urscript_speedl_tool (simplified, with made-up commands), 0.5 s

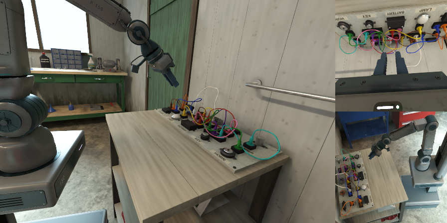R 31 80 615, 59 74 31, -46 0 89, 18. Base. Camera 318, 2 31 95, 100 -7 0

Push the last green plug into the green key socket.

halt
